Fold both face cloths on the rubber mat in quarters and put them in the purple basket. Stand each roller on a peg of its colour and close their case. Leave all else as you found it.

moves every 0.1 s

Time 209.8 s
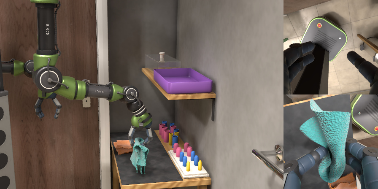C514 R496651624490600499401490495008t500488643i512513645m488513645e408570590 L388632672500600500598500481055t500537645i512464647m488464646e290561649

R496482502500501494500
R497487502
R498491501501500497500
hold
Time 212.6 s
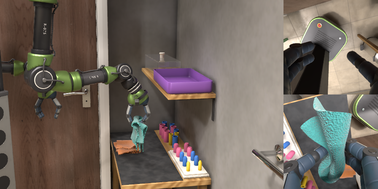C514 R495627630500600499400500497007t500488643i512513645m488513645e404569586 L387632672500600500598500481055t500537645i512464647m488464646e290561649

R500456514501500498500
R500457514501501498500
R500457515500501498500
R501456515500500498500
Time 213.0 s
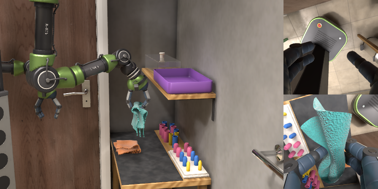C514 R495612635502600500400502498007t500488643i512513645m488513645e406569587 L387632672500600500598500481055t500537645i512464647m488464646e290561649

R501456515500500498500
R501457515501500498500
R500457516501500497500
R500457515
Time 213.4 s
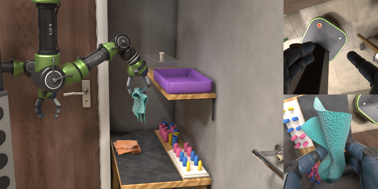C514 R496597641505600501400505498007t500488643i512513645m488513645e411570590 L388632672500600500598500481055t500537645i512464647m488464646e290561649

R501457516500500497500
R501457516500500497500
R501458517501500497500
R502457517501500497500
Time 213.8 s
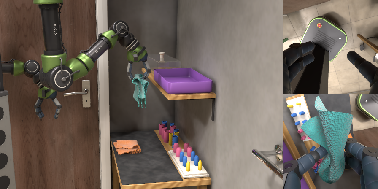C514 R496582647509600501400509498007t500488643i512512645m488513645e418570595 L388632672500600500598500481055t500537645i512464647m488464646e290561649

R502458517
R503458517500500498500
R504458517500500497500
R505458517501500497500
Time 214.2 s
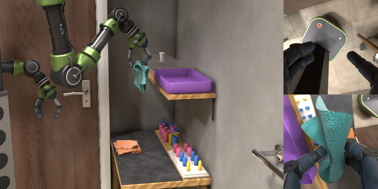C514 R498568653512599501401512498007t500488643i512512645m488513645e426569604 L388632672500600500598500481055t500537645i512464647m488464646e290561649

R507458517501500497500
R509459517
R513460518500499498500
R516462518500499498500
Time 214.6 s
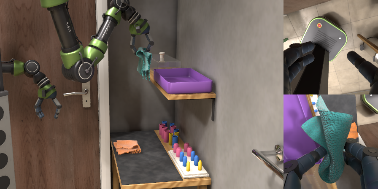C514 R501554659515599502401515498007t500488643i512512645m488513645e436565615 L388632672500600500598500481055t500537645i512464647m488464646e290561649

R523468518500499498500
R528475516500499498500
R534485514500498500500
R536493511500498501500
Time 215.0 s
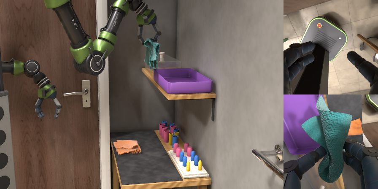C514 R510545665516599502401516496007t500488643i512512645m488513645e446560624 L388632672500600500598500481055t500537645i512464647m488464646e290561649

R534498508500498503500
R530501506500498503500
R525501505500498503500
R519502503499498502500
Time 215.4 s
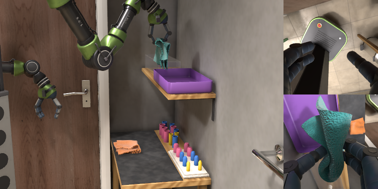C514 R522545668512599502401512494007t500488643i512512645m488513645e454555627 L388632672500600500598500481055t500537645i512464647m488464646e289561649

R513501502
R508501501500499501500
hold
hold
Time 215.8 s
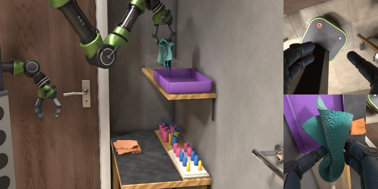C514 R525546669510599501401510492007t500488643i512512645m488513645e456554628 L388632672500600500598500481055t500537645i512464647m488464646e289561649

hold
hold
hold
hold
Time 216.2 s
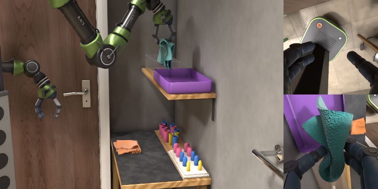C514 R526546669510599502401510492007t500488643i512512645m488513645e456554628 L388632672500600500598500481055t500537645i512464647m488464646e289561649

R498499499
hold
hold
hold
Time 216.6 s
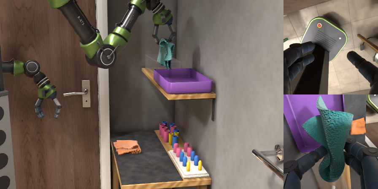C514 R525546669510599502401510492007t500488643i512512645m488513645e456554628 L388632672500600500598500481055t500537645i512464647m488464646e289561649

hold
hold
hold
R499500499
R499502499
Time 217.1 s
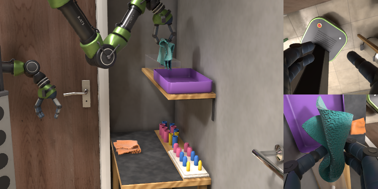C514 R525546669510599502401510492007t500488643i512512645m488513645e456554628 L388632672500600500598500481055t500537645i512464647m488464646e289561649

R499506498500500501500
R499509498
R500513499
R501515499499500501500
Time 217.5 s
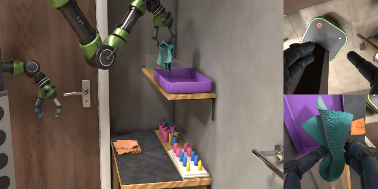C514 R525549668509600502401509492007t500488643i512512645m488513645e455555626 L388632672500600500598500481055t500537645i512464647m488464646e289561649

R501516499
R502516499500500502500
R503516500
R503516500500500501500
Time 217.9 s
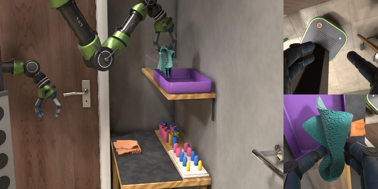C514 R526555668507600501401507492007t500488643i512512645m488513645e454556625 L388632672500600500598500481055t500537645i512464647m488464646e289561649

R505516500500500501500
R506516500
R508514500500500501500
R509514501500500501500
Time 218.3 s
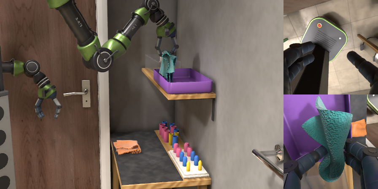C514 R529560669506600501400506492007t500488643i512513645m488513645e453557624 L388632672500600500598500481055t500537645i512464647m488464646e289561649

R510513501
R510513501
R510512501
R511511501500499500500
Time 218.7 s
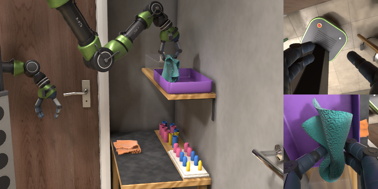C514 R533565669505600501400505493007t500488643i512513645m488513645e454557623 L388632672500600500598500481055t500537645i512464647m488464646e289561649

R512510502
R512510502
R512510502500499499500
R512511501
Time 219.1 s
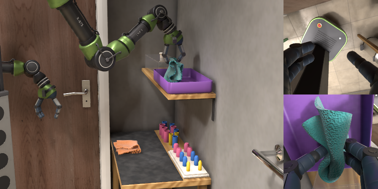C514 R537569670505600500400505491007t500488643i512513645m488513645e456556623 L388632672500600500598500481055t500537645i512464647m488464646e289561649

R512511501
R512511501
R512510501
R512511501
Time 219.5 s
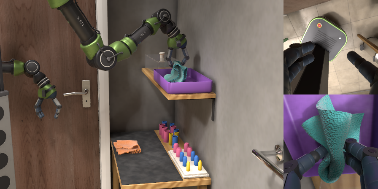C514 R542573671505600500401505491007t500488643i512513645m488513645e457555623 L388632672500600500598500481055t500537645i512464647m488464646e289561649

R511511502
R511511502
R510512501
R509513501
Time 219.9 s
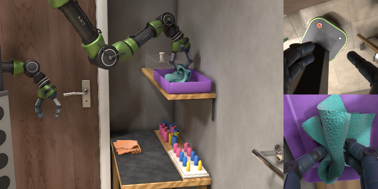C514 R546577671505600500401505491007t500488643i512513645m488513645e459554624 L388632672500600500598500481055t500537645i512464647m488464646e289561649

R508512501
R506511501
R504508500
R502506499
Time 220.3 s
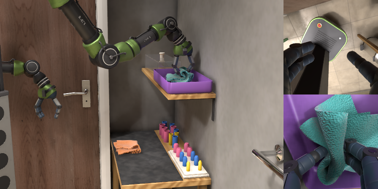C514 R548581672505600500401505491007t500488643i512513645m488513645e460553624 L388632672500600500598500481055t500537645i512464647m488464646e289561649

hold
hold
R499501500
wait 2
Rt500508497i500493498m500494498
Rt500503500i500497500m500497500
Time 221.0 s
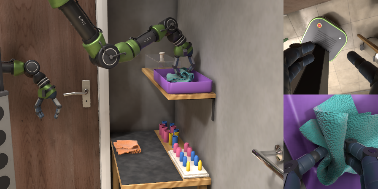C514 R549582672505600501401505491007t500488643i512513645m488513645e460553624 L388632672500600500598500481055t500537645i512464647m488464646e289561649

Rt500496501i500504501m500504501
R498501499t500494501i500505501m500505501
Rt500491501i500508501m500508501
R497500499t500492501i500508501m500508501
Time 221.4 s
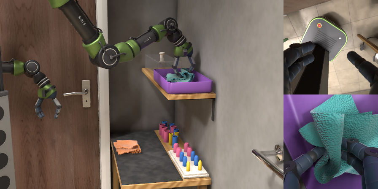C514 R549582672506600501401506491018t500481645i512516646m488516646e460553624 L388632672500600500598500481055t500537645i512464647m488464646e289561649

R497500499500500499500t500493501i500510501m500510501
R496500499t500497500i500509501m500509501
Rt500497500i500510501m500510501
R497500499500500499500i500509500m500509501
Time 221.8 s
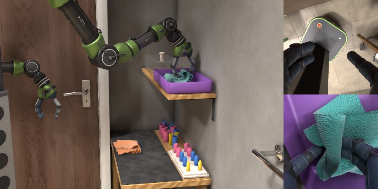C514 R548582672506600501401506491033t500475645i512525647m488525646e459554623 L388632672500600500598500481055t500537645i512464647m488464646e289561649

R497500499t500496500i500510500m500510500
R497501499i500508500
R497499499500500499500
R497497499m500503501
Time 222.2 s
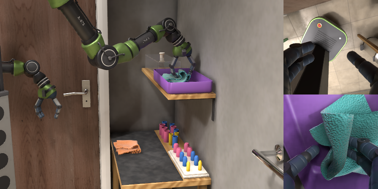C514 R548582672507600501401507491044t500471646i512532646m488533646e459554623 L388632672500600500598500481055t500537645i512464647m488464646e289561649

R497492499501500498500t500504499i500499500m500499500
R497486498501500497500t500499500i500498500m500498500
R496480498501500496500t500503500
R495477498501500496500t500506499i500495500m500495500
